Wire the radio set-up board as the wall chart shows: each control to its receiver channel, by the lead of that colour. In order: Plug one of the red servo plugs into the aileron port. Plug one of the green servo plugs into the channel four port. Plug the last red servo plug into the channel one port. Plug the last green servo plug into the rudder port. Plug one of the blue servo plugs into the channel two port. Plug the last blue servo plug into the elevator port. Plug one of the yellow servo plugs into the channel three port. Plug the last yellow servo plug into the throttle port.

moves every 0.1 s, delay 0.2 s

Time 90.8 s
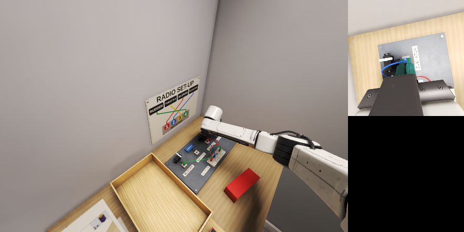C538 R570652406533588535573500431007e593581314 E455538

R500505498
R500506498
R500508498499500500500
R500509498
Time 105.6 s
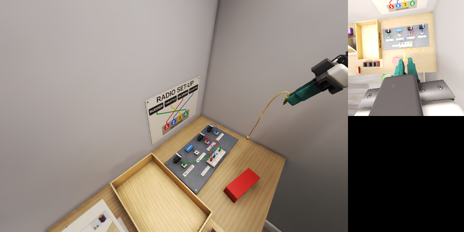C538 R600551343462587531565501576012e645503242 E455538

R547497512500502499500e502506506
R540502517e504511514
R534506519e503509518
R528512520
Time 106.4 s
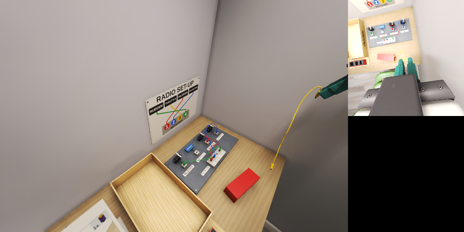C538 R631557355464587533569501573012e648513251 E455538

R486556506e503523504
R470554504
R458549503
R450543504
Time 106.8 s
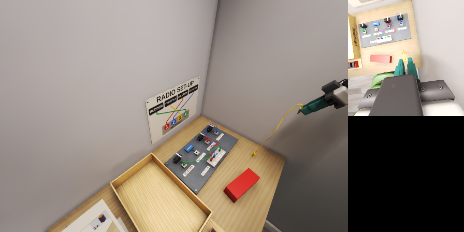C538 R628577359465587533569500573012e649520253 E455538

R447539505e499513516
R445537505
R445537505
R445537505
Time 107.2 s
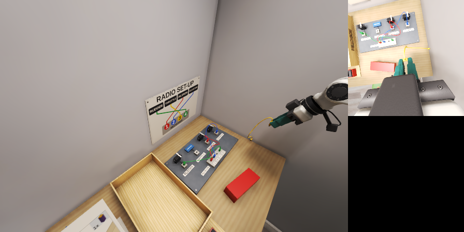C538 R603598361465588533569500573012e648530260 E455538

R445537505
R447539504
R449542504
R456548503
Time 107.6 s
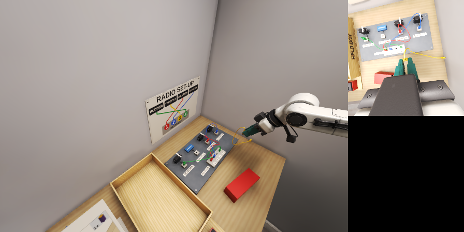C538 R580614362465587533569500573012e645543272 E455538

R464554503e481548518
R476551502e483541511
R486544501
R495532500
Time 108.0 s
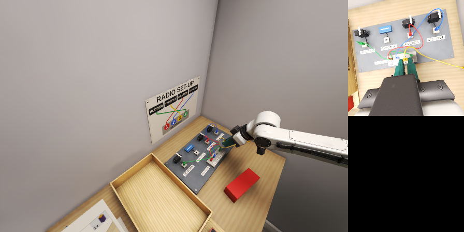C538 R565633363464587533569500573012e639558279 E455538

R498521499
R501512499
R501506500
hold
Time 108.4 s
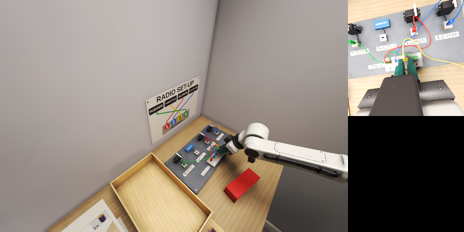C538 R563646363465587533569500573012e634569279 E455538

R500501500
hold
hold
hold
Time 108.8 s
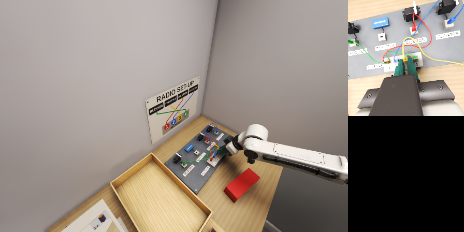C538 R563647363465587533569500573012e634570279 E455538

hold
hold
hold
hold
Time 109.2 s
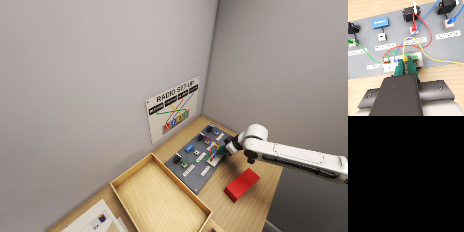C538 R563647363465587533569500573012e634570279 E455538

hold
hold
hold
hold
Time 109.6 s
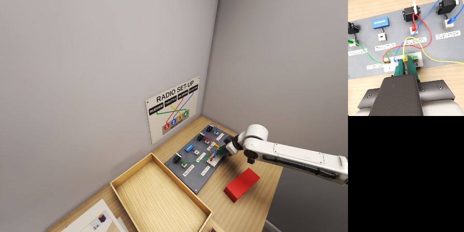C538 R563647363465587533569500573012e634570279 E455538

hold
hold
hold
hold
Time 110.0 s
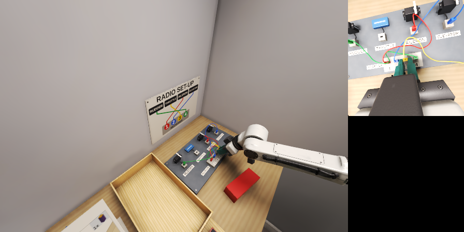C538 R563647363465587533569500573012e634570279 E455538

hold
hold
hold
hold
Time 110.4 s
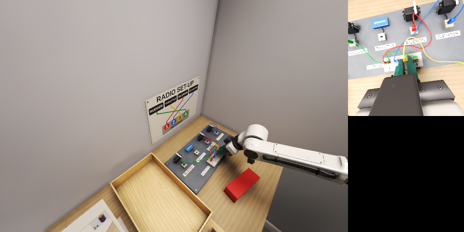C538 R563647363465587533569500573012e634570279 E455538

hold
hold
hold
hold
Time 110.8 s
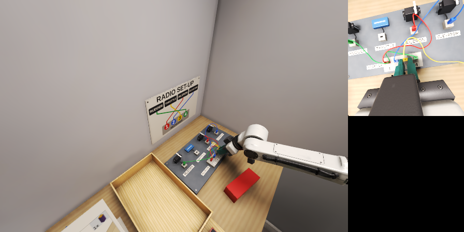C538 R563647363465587533569500573012e634570279 E455538

hold
hold
hold
hold
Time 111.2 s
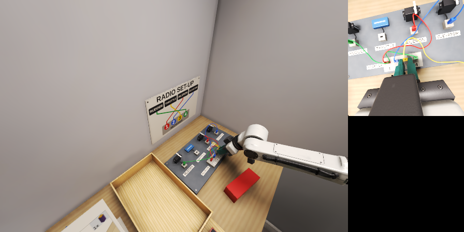C538 R563647363465587533569500573012e634570279 E455538

hold
hold
hold
hold
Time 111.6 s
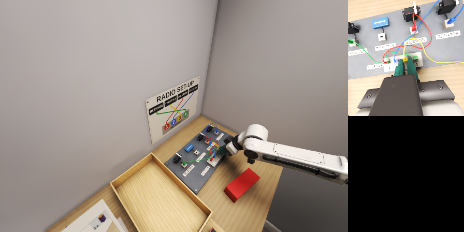C538 R563647363465587533569500573012e634570279 E455538

hold
hold
R500503500
R499507500
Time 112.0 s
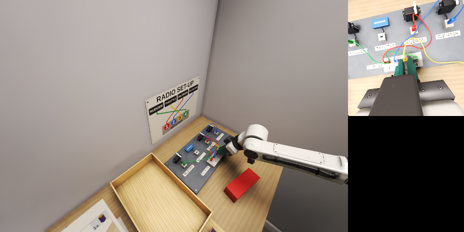C538 R563647363465587533569500573012e634570279 E455538

R499508500
R500506500
R501504500
R500503500
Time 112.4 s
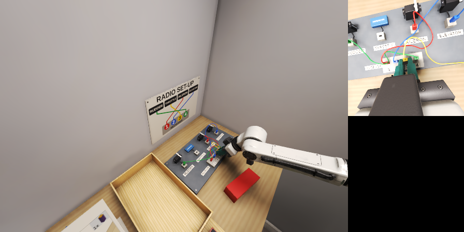C538 R563649363465587533569500573012e633571279 E455538

R500503499
R500502499
R500502497
R500501497
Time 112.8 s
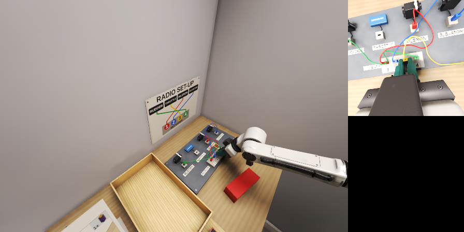C538 R563651363465587534569500573012e633572279 E455538

R500501500
R501502504
R500503502
R500503498
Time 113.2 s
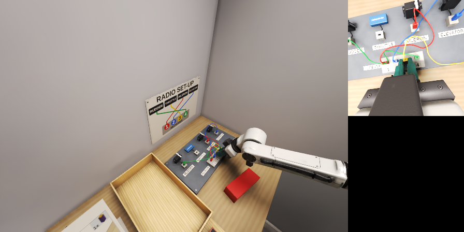C538 R563651363465587533569500573012e633572279 E455538

R499505497500500500500
R500506498
R500507499
R500507499
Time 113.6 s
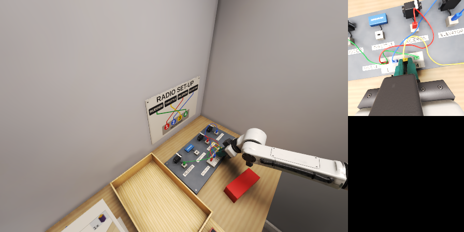C538 R563652363464587534569500573012e633573278 E455538

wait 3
R500502499
R500500499499500499510
R500500500499500499509
hold
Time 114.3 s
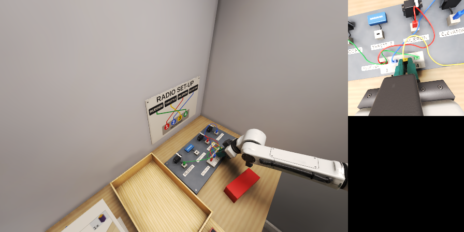C538 R563653363464587534569500573012e633574279 E455538

hold
hold
hold
R501498500
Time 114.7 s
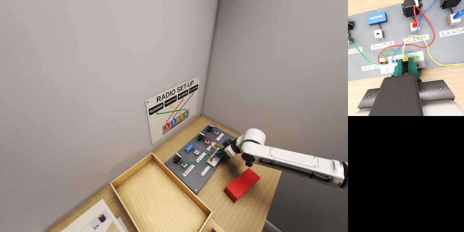C538 R563653363465587533569500573020e632573279 E455538

R502492498
R503485497
R503477497
R504471496
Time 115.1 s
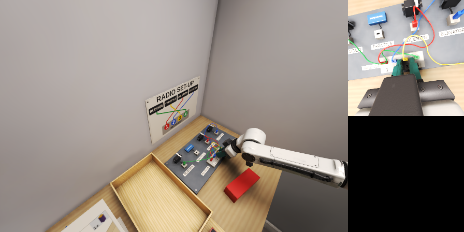C538 R563651363465588533569500573021e634571278 E455538

R504463496500499499500e512471501
R506457499499498496503
R510453502498493487500
R516454504497488478514
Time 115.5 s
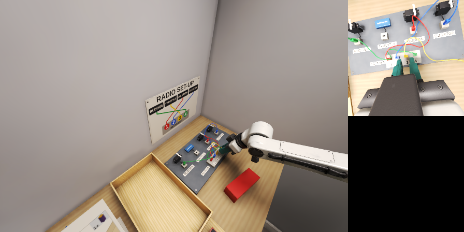C538 R565639361465588533568499573021e637564278 E455538

R521466508495486473500
R524481513494485470520
R527495517493484469500
R529504518492485470514
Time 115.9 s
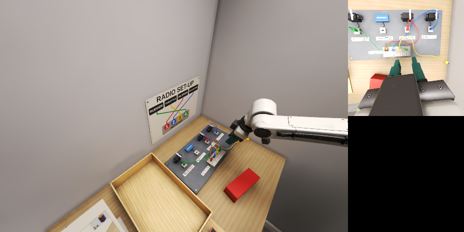C538 R571622363486596526555485582035e637541290 E455538

R531513520491486470500
R532519522491486469504e461495542
R533524523490486469500e459506540
R534526524489487469500
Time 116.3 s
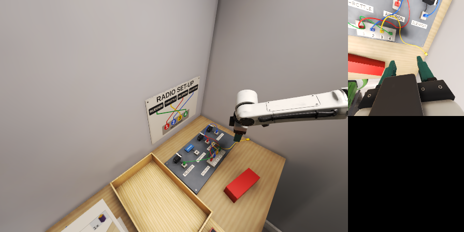C538 R583623371524595517527477594058e625529308 E455538

R534529525488488469500e465551524
R532530524488490470500e468566514
R527527517490493474500e469558509
R519520513493495480500e471542506
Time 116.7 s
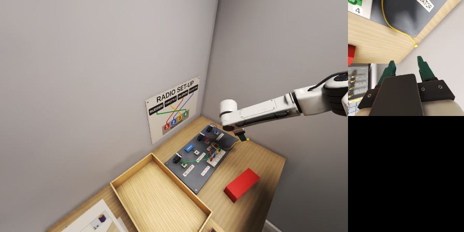C538 R599635383565575511497489599060e605546323 E455538

R512516508496497488500e482531500
R507512504498498494500e491520498
R504508501e497514497
R501505500e500510496
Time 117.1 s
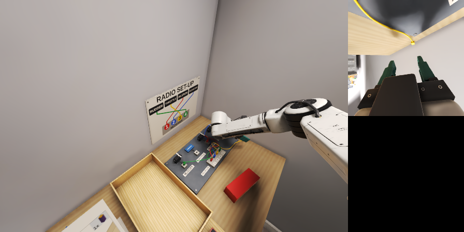C538 R606643388581558509489500599060e596560324 E455538

hold
hold
hold
hold
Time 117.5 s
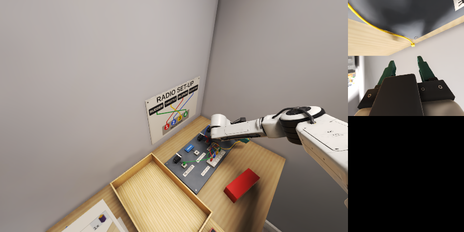C538 R607645388581557509488500599060e596562323 E455538

R500500500
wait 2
R500500500
hold
R504501502500499500494
R511502505500496500500e508508493
R517504508500492499484e513512488
R520505511501487499500e518512485
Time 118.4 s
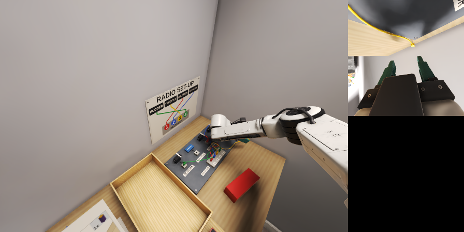C538 R608645389581557511487500599060e597564322 E455538

R518506512501484498476e519509484
R516506510501484498500e518509484
R512507509501484499482e517510483
R510507508501484499500e517510481
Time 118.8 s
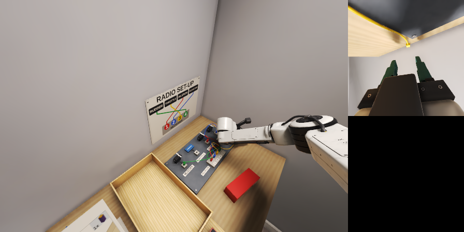C538 R615647393580556524472500596046e603567317 E455538

R509509507501484498495e515512481
R508511507501483498500e514513481
R507513506501487499500e508515483
R505517503e498520487
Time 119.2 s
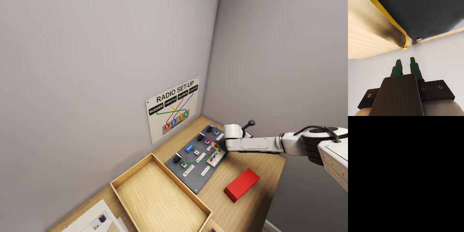C538 R620651397572553544448500585023e611573308 E455538

R503517502500498500500e493520492
R503515501e492516495
R503510501e494512496
R503508501e495510497
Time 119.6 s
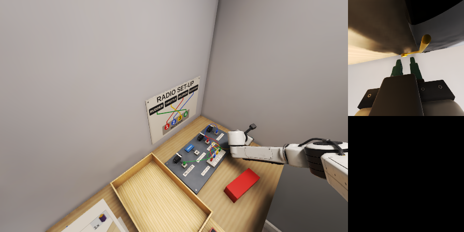C538 R621656398568552551440500580022e610579305 E455538

Re497507498
R503503501499500500477
hold
hold
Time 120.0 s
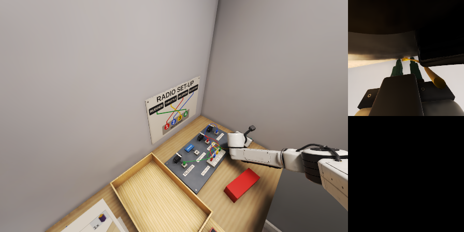C538 R621659398568552552440500580023e609583302 E455538

hold
hold
hold
hold
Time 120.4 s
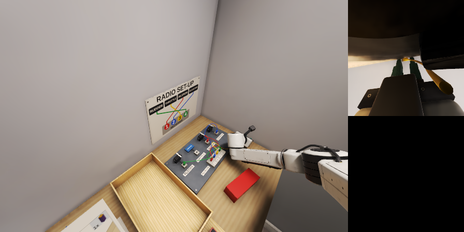C538 R621659398568552552439500579014e609583303 E455538

R503501501500501500500
hold
hold
R501500500
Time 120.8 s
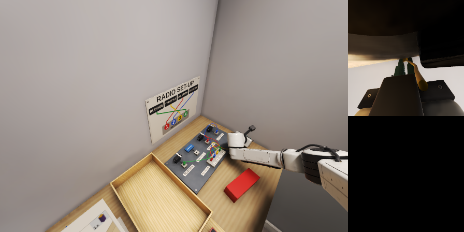C538 R621659398568553551440500580012e609583303 E455538

R499500499
R496499497
R493498495
R492497494
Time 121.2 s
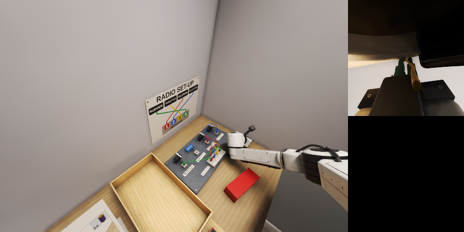C538 R621659398568552551440500580012e609583302 E455538

R492498495
R494499496
hold
R499500499
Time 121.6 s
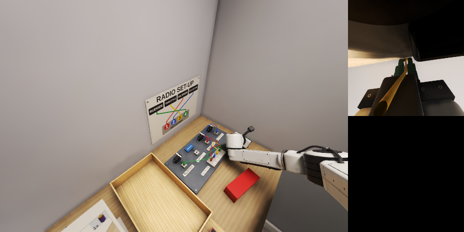C538 R618658396568552551440500580012e610583301 E455538

hold
hold
hold
hold
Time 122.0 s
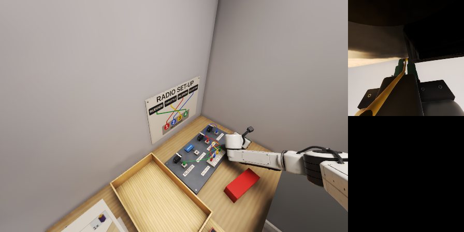C538 R617658395568552551440500580012e610583301 E455538

R500500500
R500501500500500500510
R500501500500500500509
hold
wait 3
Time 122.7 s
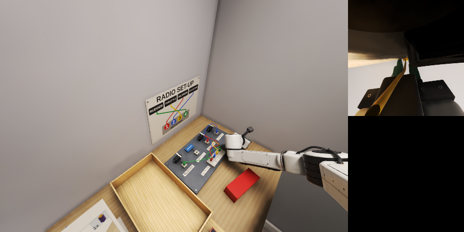C538 R617659395568552551440500580021e609583301 E455538

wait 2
R502500501500502500500
R504500502500504500500
R505500503500505500500
R506500502500505500500
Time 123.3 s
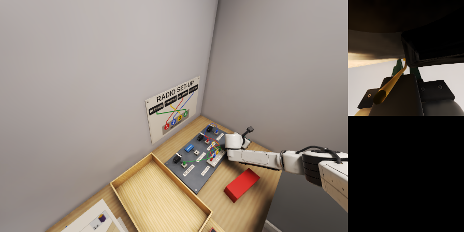C538 R618659396570552549442500582021e608584302 E455538

R504500502500504500500
R502501501
R501501501500501500500
hold
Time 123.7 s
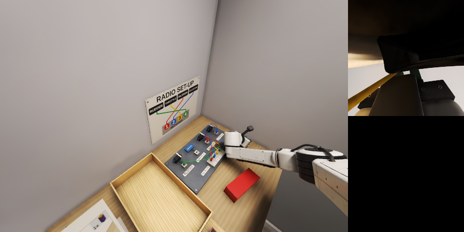C538 R619659396572552545447500585021e606584304 E455538

hold
R501501500500500500479
hold
hold
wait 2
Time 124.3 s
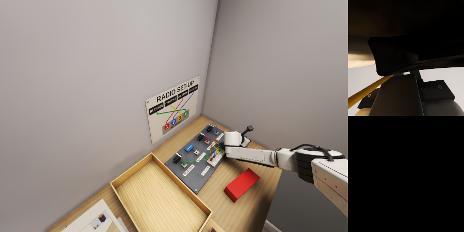C538 R619659397572552545447500585021e606584304 E455538

hold
hold
hold
R497490498
R491478496501501503500
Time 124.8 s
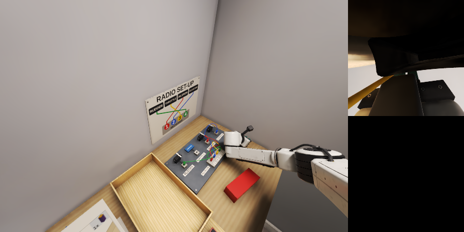C538 R619659397572552545447500585012e606584304 E455538

R480470493504503511500
R468469489507506519500
R458467485509509525500e518497482
R451466483509511529500
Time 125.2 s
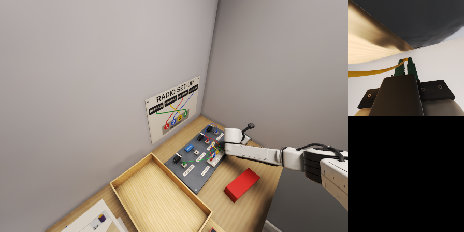C538 R613650394568558545450491586012e613581300 E455538

R446466481509512530500
R444468481508513530500
R443470480506514531500
R442472480505514532500e487522491
